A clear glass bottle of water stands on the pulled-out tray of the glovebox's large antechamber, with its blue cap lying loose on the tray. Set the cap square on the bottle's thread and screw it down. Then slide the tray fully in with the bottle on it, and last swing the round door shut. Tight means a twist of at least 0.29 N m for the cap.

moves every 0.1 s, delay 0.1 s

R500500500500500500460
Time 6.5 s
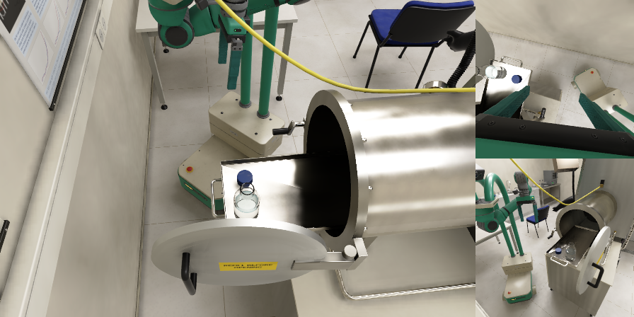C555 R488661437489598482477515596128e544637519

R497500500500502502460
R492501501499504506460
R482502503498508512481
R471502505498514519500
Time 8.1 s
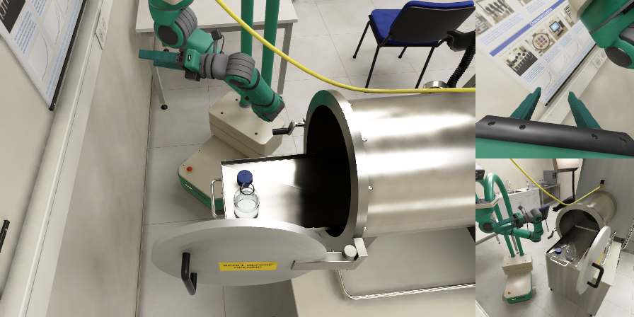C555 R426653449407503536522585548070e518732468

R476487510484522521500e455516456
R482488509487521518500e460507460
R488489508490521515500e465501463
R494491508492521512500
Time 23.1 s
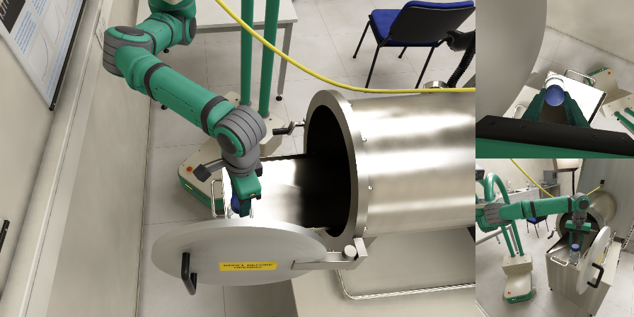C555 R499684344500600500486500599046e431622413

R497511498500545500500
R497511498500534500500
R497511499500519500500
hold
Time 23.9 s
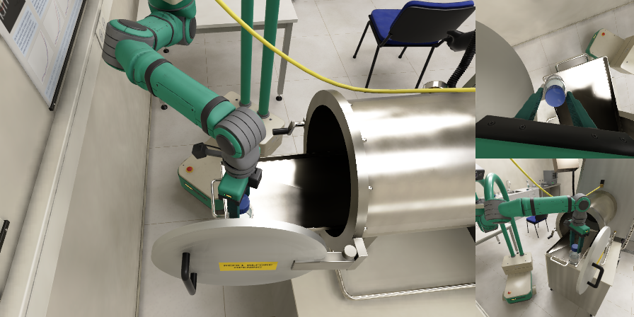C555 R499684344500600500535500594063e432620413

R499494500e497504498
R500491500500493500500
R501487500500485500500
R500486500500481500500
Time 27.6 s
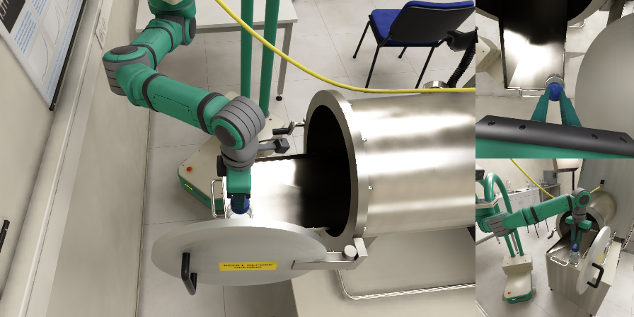C555 R498678344500600500489500401025e429632408

R499515498501549500500
R499515498500548501500
R499515498500544501500
R498516497500539500500
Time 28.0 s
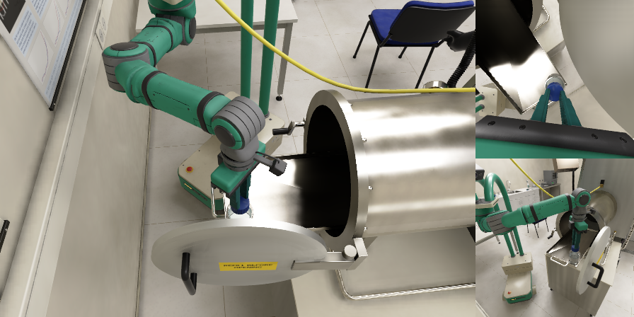C555 R498678344500600500429500430025e430630409

R497519497500531501500
R497521496499524503500
R495523495499521504500
R494525494499521504500
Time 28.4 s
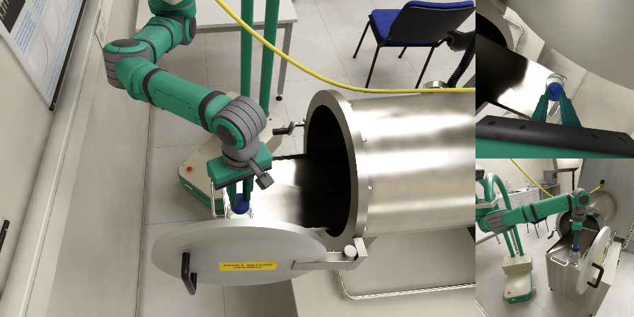C555 R498679344499600499407499464025e430629410

R493525493498521504500
R492525492498521505500
R492525492498522505500
R491525492498522506500
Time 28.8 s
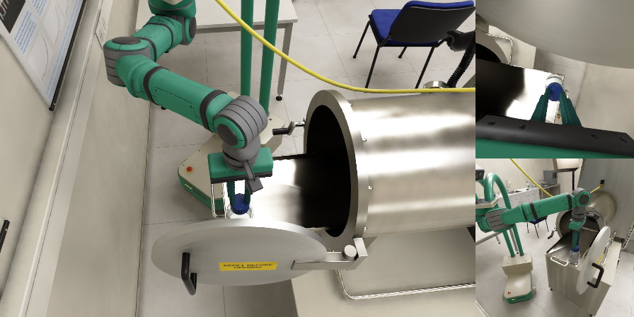C555 R498678344499600499400499490025e431628410

R491525492498523506500
R490525492497523505500
R488526492497523505500
R490526493497522505500
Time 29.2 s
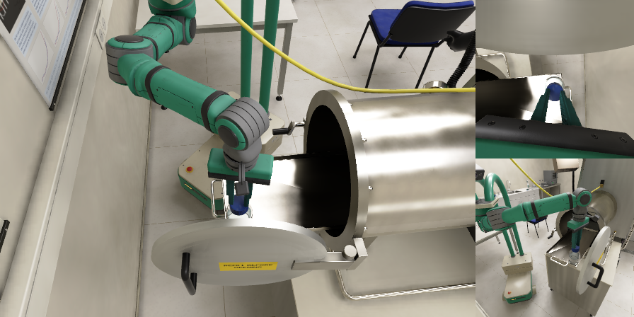C555 R497678343499600499402499520026e431627410

R493527493498522506500
R493527493498522506500
R494527494498523506500
R492527493497523505500
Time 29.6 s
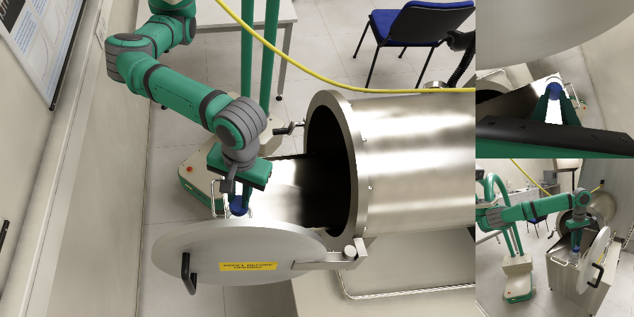C555 R498678344498600499411499546025e432626411

R492527493497523505500
R491526492498522505500
R492526492498515504500
hold
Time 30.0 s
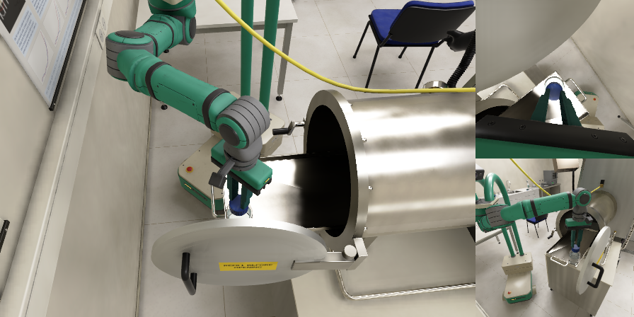C555 R498678343497600500427498568025e432625411

R492527493
hold
hold
R491526492498511504500
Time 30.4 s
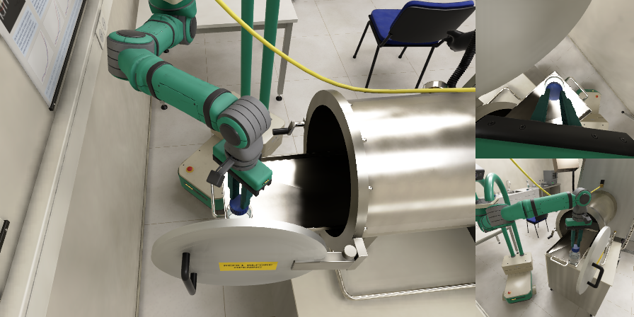C555 R498678344497600499428499570025e432625411

R490526491498519504500
R490526491498522504500
R491527492497522504500
R492527493497522504500
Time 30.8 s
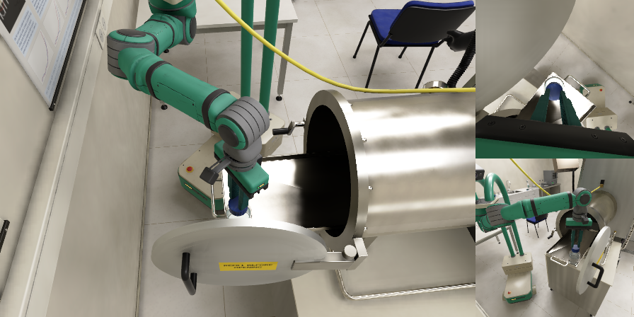C555 R497678343497600500445499584025e433624412

R493527494497521504500
R493527494498515504500
hold
hold
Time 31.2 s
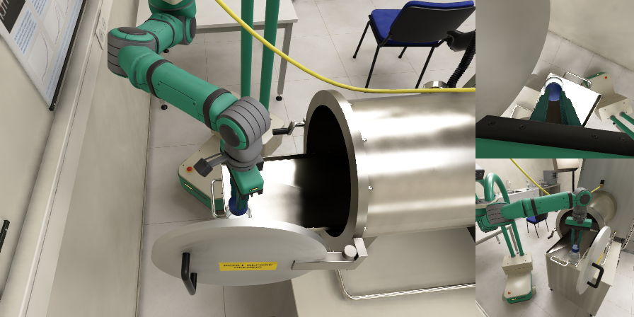C555 R498678344497600500464499593025e433623412

hold
R495521495498503501500e491509497
R497515497499503499500
R498510498499503499500
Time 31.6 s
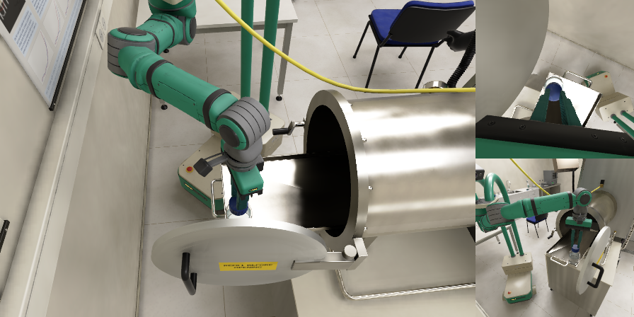C555 R498678344499600500464499593025e431624411

R499505498499502500500
R499504498499500500500
R499504499499497500500
R500504500499491501500
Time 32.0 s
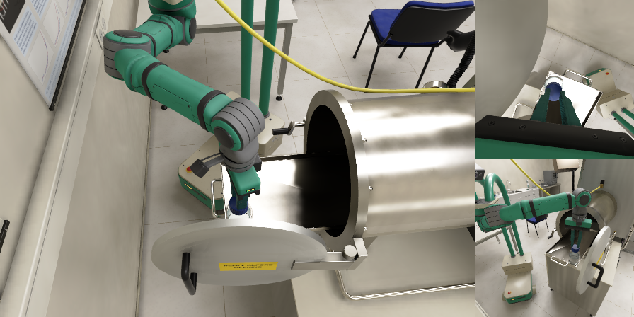C555 R498678344501600501464499593025e430624411

R501504501499487501500
R501504502499484500500
R502503502499482500500
R502503503500481500500
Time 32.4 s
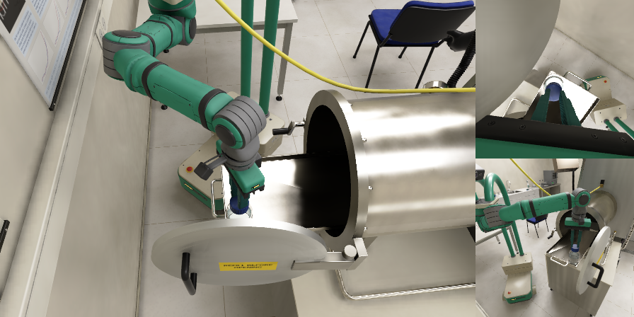C555 R498679345500600500446500584024e430625411

R502503503500481500500
R501503503500481500500
R502503503500481500500
R501503503500481500500
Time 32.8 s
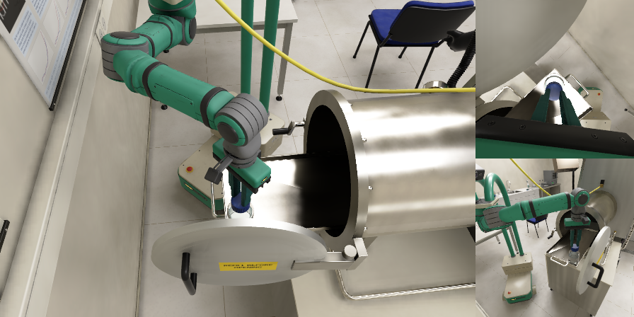C555 R499679346500600500425500566024e429626411

R501503503500481500500
R501503503500481500500
R501503504500481500500
R501503504500481500500
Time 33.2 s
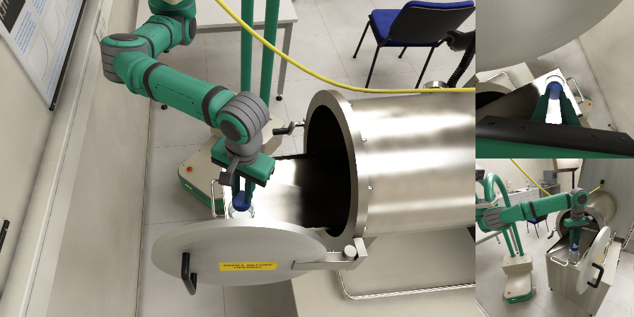C555 R500679348500600500409500542024e429626411

R501503503500481500500
R501503502500483500500
R501503502500484500500
R501503502500488500500
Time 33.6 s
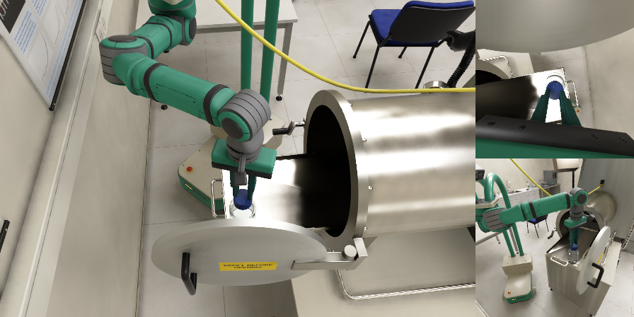C555 R500679349500600500402500517024e428627410

R501503501500493500500
R500503501500497500500
hold
hold
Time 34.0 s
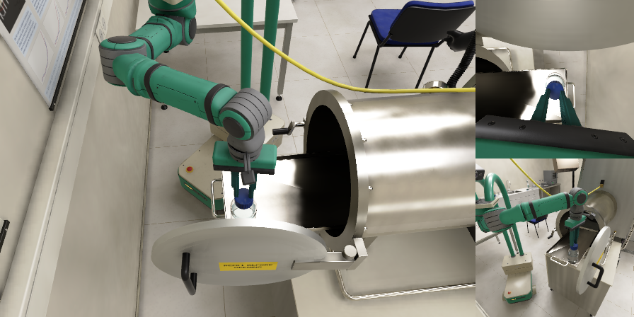C555 R501679349500600500400500508025e428627410

hold
R499500500501500500496
R499497500
R499492500
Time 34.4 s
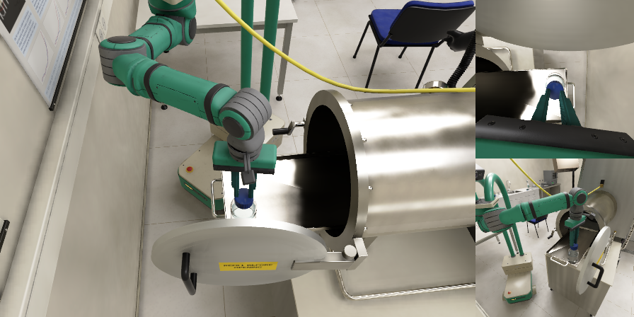C555 R501678349500600500400500507021e428627410

R496488502
R480490510500500499500
R464495518500500498500
R455504522500500497500
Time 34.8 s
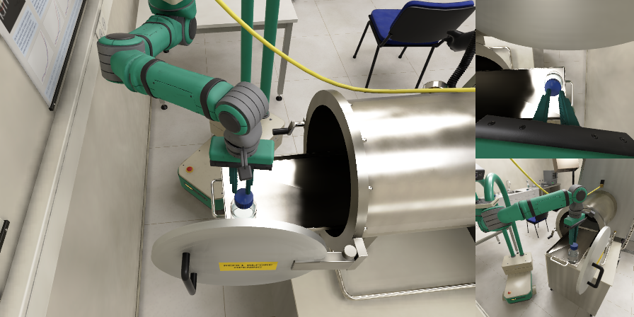C555 R495675352501600500400501507021e419625413

R456513523501500497500
R458523520501500496500
R465532517501500496500
R473541512501500496500e459527509
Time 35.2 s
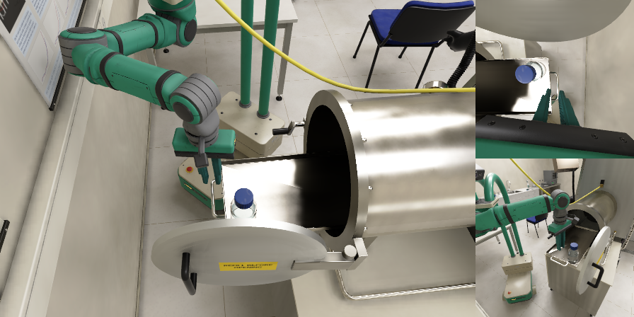C555 R477682360506600500400506507021e395629419

R481545509501500496500e468531506
R485548507501500496500
R489547505501500496500
R496542503
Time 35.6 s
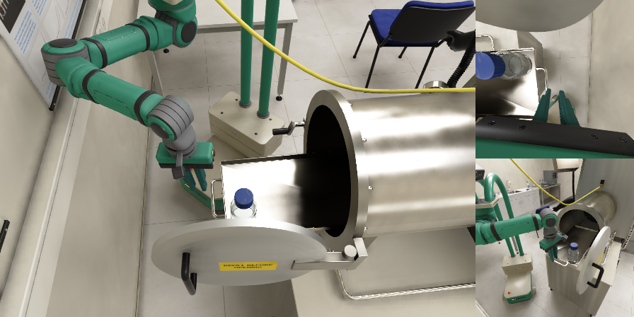C555 R469701364512599501401512507021e383642422

R503535502
R506524502500500499500
R506513502
hold
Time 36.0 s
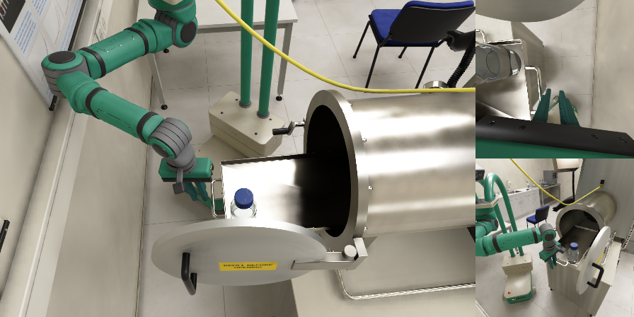C555 R470714365514599502401514507021e382648421

R501501500
hold
hold
R502499500
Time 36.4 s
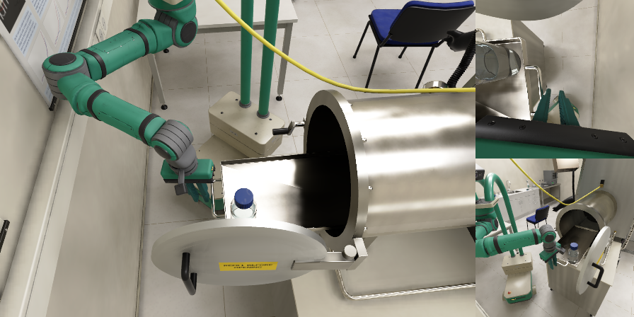C555 R470715365514599502401514508021e382648421

R504500500
R510500501
R516500502500501499500
R526500503500502497500
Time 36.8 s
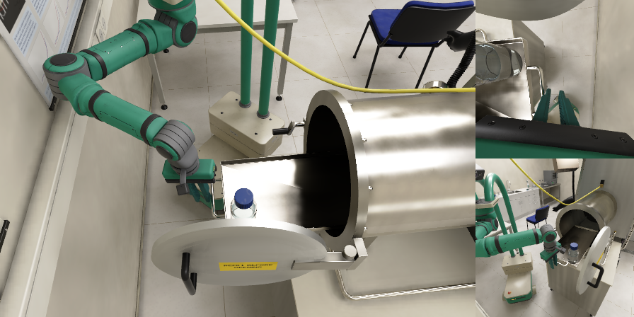C555 R473715365514599502401514508020e384648419

R536501504500503494500
R545501504500503492500
R549501504500503491500
R551502505500503489500
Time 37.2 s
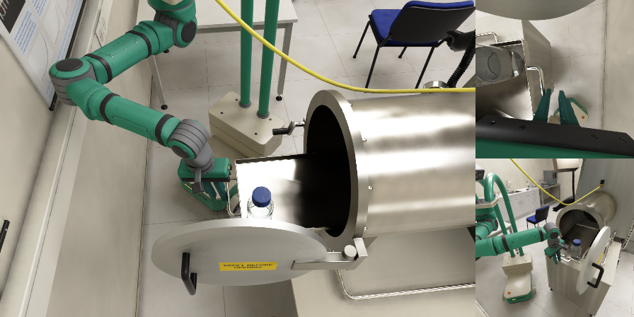C555 R488716367522597501403522512020e390651415

R550502505500504488500
R550502505500504488500
R551502505499503488500e514521491
R550502504498503487500
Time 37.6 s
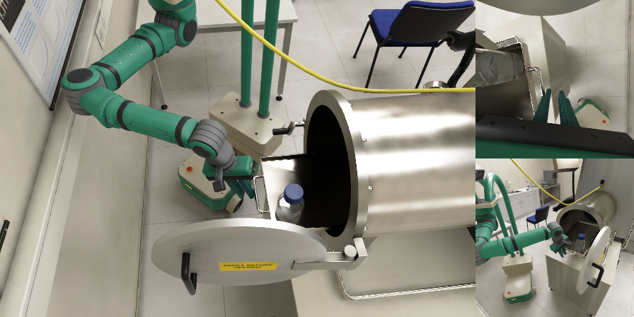C555 R510717370538593500409537517020e396658412

R550502504498503487500
R550501505498504486500
R549501505498504486500
R546501504498503488500
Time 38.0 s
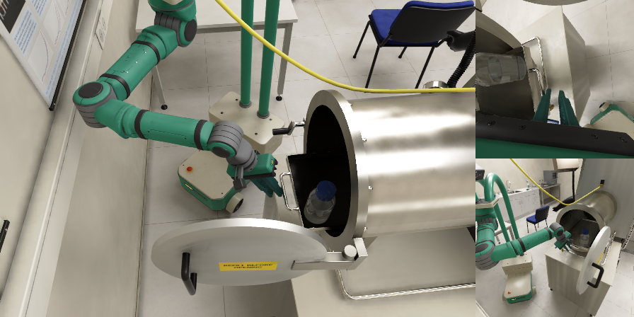C555 R531717372555583495419555520020e402667409

R543501504498503490500
R538500504499503493500
R532500503499502496500
R525499502
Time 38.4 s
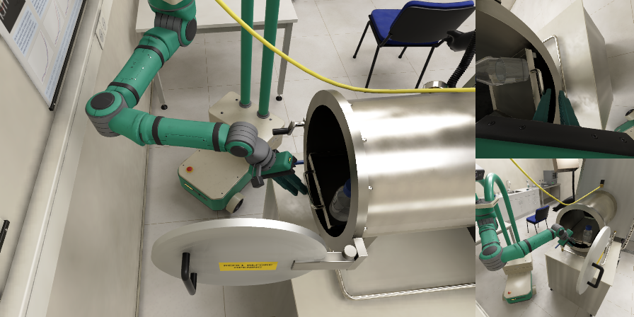C555 R548718374564576490427565523020e410670406

R518499502500501500500
R514499502500501500500
R512499501
R510499501
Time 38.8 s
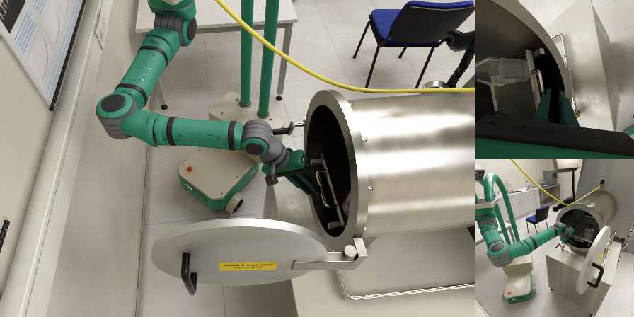C555 R556718374564576489428565523020e416669404

R506499502
R505499502500500499500
R505499501
hold
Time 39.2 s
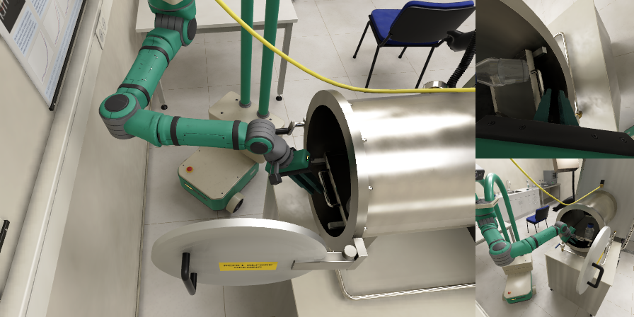C555 R557718375564576489428565524019e417669404

hold
R500496500
R492492498
R479482493
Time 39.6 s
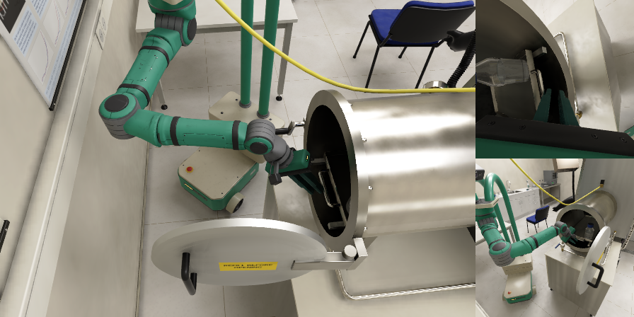C555 R556718375564576489427565523020e416669404

R467475488
R462471485500501500500
R461468483499502500500
R461465482
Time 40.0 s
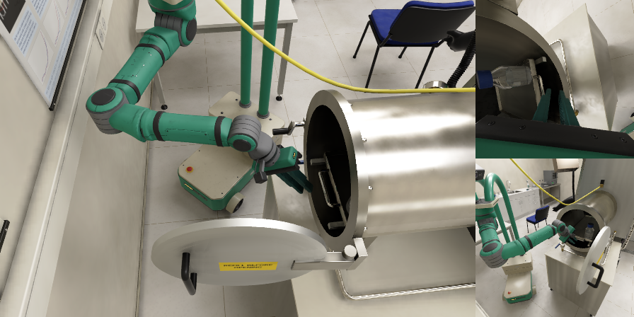C555 R543707369565575488428565524021e404664408

R462465481499502500500
R463464480499502500500
R464463480499502499500
R465464479499503499500
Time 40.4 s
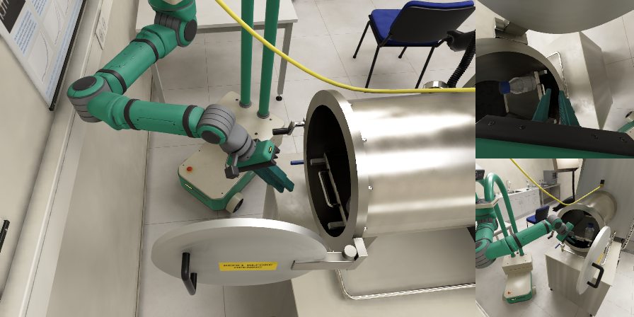C555 R527691361564575484429566525021e394658413

R466463478498503500500
R466463477498503500500e489488508
R466463477498503499500
R466464477498503499500
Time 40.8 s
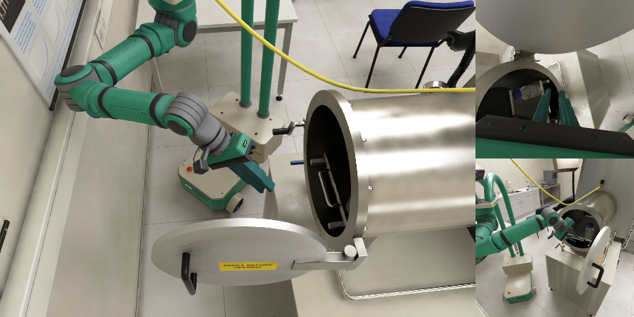C555 R512676351565574480431568526021e388652416

R466464476498504499500
R466464475498504499500
R467464474498504499500
R466465472498504499500
